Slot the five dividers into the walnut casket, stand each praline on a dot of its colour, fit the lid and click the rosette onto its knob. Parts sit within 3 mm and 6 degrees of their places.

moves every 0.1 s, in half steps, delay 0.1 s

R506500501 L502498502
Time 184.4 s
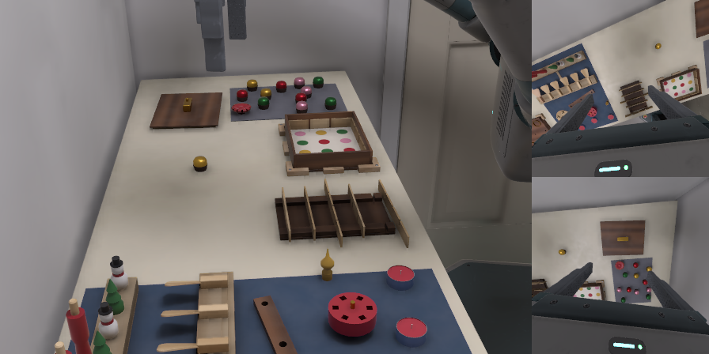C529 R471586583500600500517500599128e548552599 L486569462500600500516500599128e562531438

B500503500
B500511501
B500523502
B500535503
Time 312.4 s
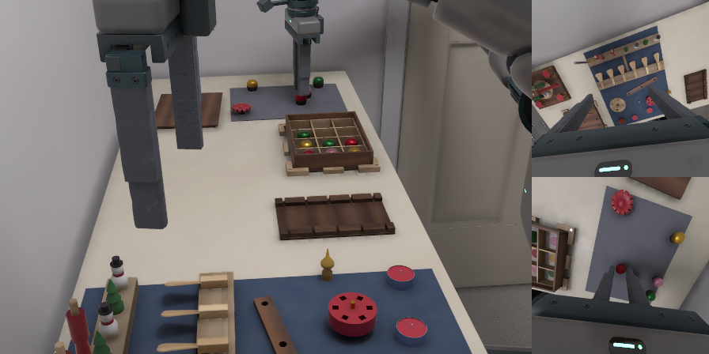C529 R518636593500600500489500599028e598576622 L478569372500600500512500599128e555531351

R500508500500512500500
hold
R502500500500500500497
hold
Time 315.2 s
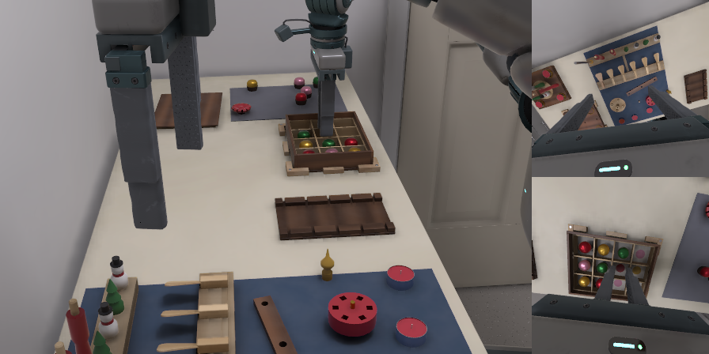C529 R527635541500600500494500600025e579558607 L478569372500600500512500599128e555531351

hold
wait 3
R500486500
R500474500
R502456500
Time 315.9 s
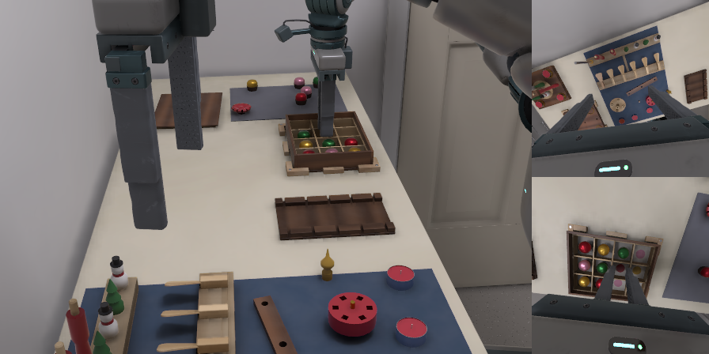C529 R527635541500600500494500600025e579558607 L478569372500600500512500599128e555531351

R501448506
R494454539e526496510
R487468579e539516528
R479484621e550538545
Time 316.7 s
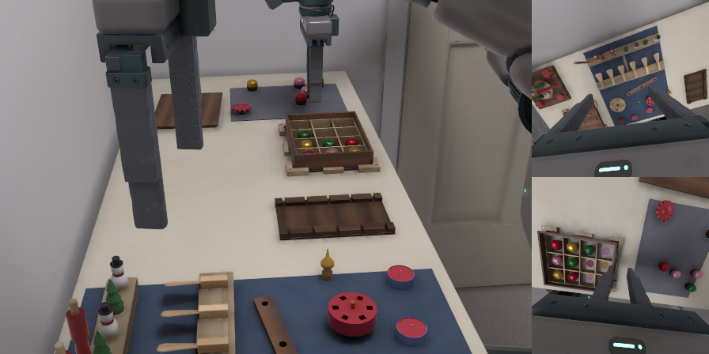C529 R521626569500600499494501600032e592565617 L478569372500600500512500599128e555531352

R476510648
R482522623
R487532591e512528514
R492534552
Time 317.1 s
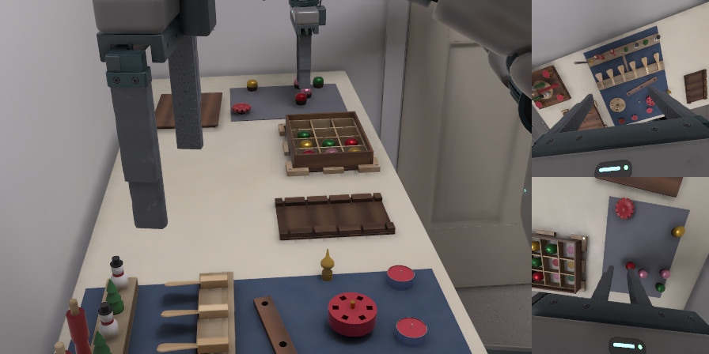C529 R518629590500600499494501600032e597573621 L478569372500600500512500599128e555531351

R496528523
R499516506
hold
hold
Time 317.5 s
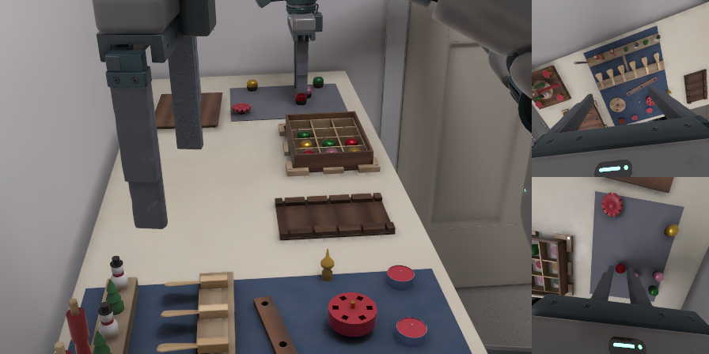C529 R517633593500600500494500600032e597574622 L478569372500600500512500599128e555531351

hold
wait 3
R502508500500472500495
R502518500500448500500
R502524500500448500500
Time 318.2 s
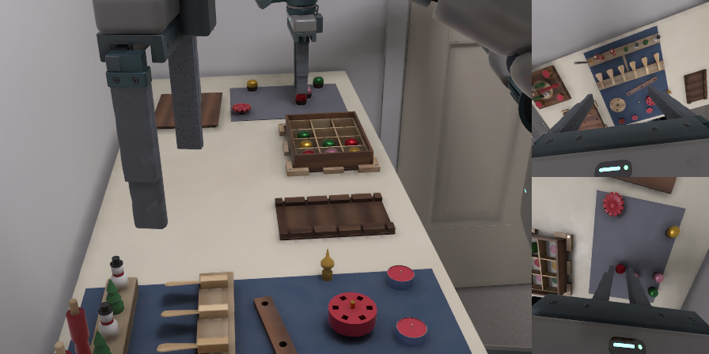C529 R517634593500600500483500599027e597575622 L478569372500600500512500599128e555531351

R502520500500468500500
hold
hold
hold
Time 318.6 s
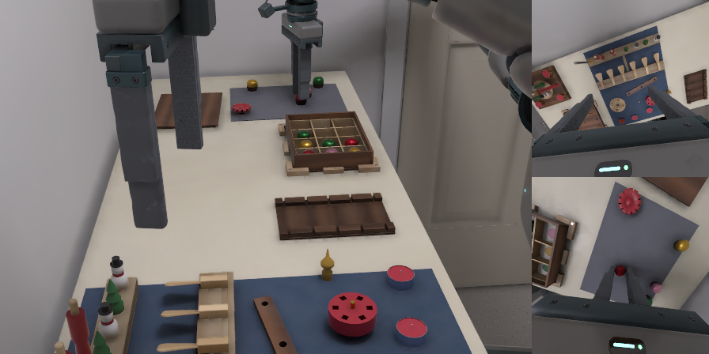C529 R517637594500600500469500595027e597577623 L478569372500600500512500599128e555531351

R502498500500500500497
hold
hold
hold
hold
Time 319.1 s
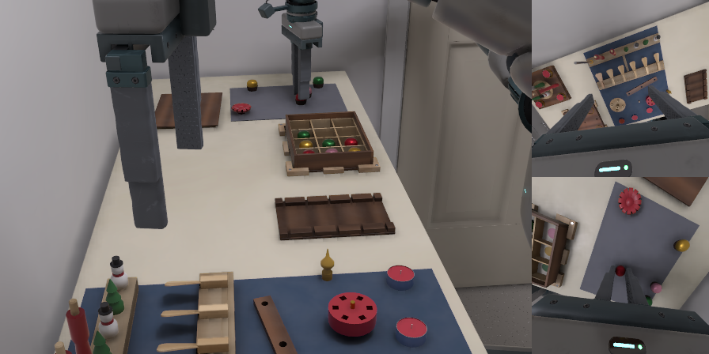C529 R517637594500600500469500595024e597577623 L478569372500600500512500599128e555531351

hold
R502480498
R501462496e494478491
R503436481500502500500
R508426462502506500500
R515432431500510500500
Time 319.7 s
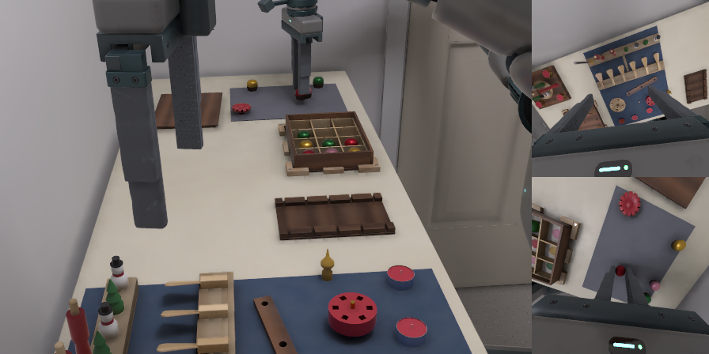C529 R518631592500600500470500595024e597573621 L478569372500600500512500599128e555532352

R518450402500514500500
R523472383500516500500e473456474
R524486374500518500500e467454469
R526494372500520500500e464452465
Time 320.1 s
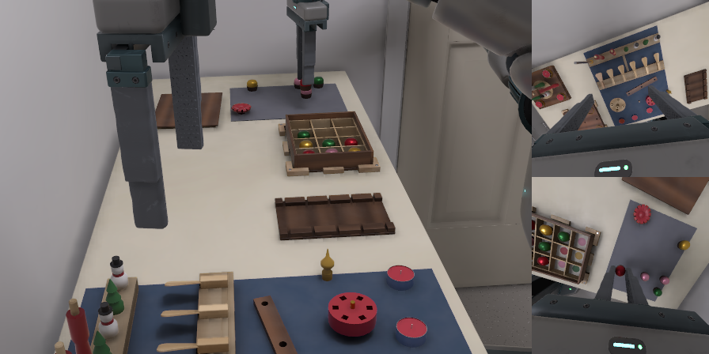C529 R520623577500600501477499597024e593566617 L478569372500600500512500599128e555532352

R525500370498520500500e457454462
R523502371498518500500e453454459
R524506372498516500500e450454455
R524520385498514498500e448464456
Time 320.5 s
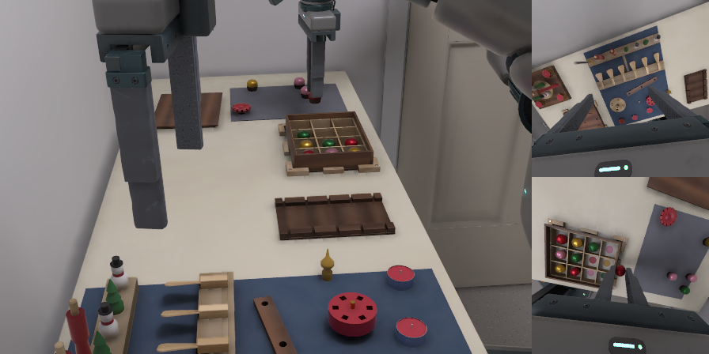C529 R524623556499600501488499599024e587558611 L478569372500600500512500599128e555531351

R520534401498512498500e451476459
R514550435e462494476
R507556466498504500500
R504550489
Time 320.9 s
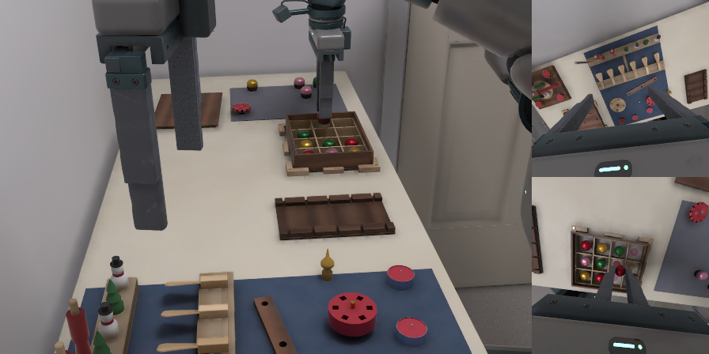C529 R526628542500600501494499600024e581555606 L478569372500600500512500599128e555531352

R502538500
R502522500
hold
hold
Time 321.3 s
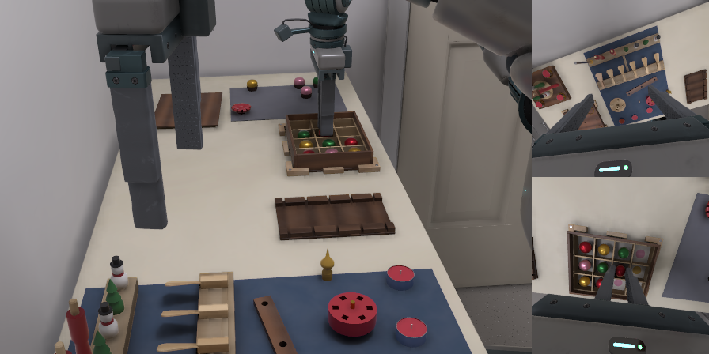C529 R527635540500600500494500600024e579557606 L478569372500600500512500599128e555531351

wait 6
R502498502
hold
hold
hold
R502498500500500500503
hold
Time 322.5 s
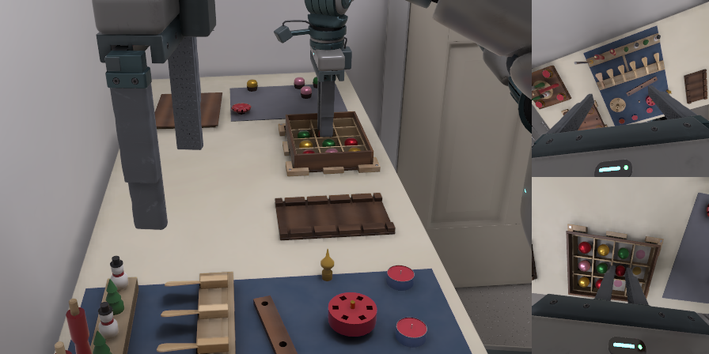C529 R527636540500600500494500600024e579557607 L478569372500600500512500599128e555531351

hold
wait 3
R502488500
R502474500
R502456500
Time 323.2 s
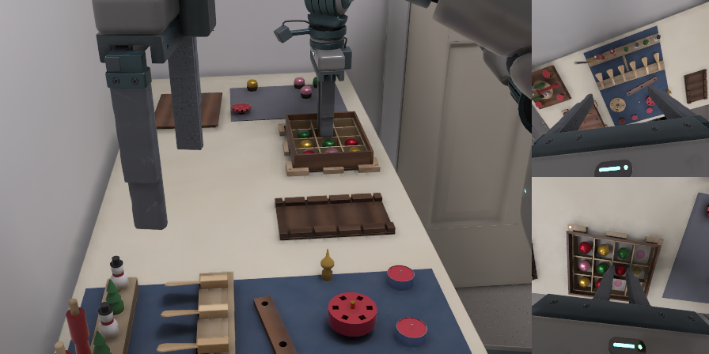C529 R527635540500600500494500600027e579557607 L478569372500600500512500599128e555531351

R501448506
R498456539
R494470576e542518532
R493484615e556538547
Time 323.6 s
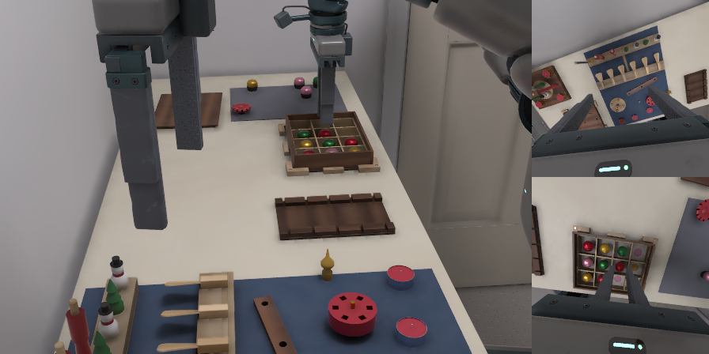C529 R526628542500600500494500600027e581555607 L478569372500600500512500599128e555531351

R492494637500500500505e563548552
R490498650e561556553
R490498652e558556547
R489498654e551552540
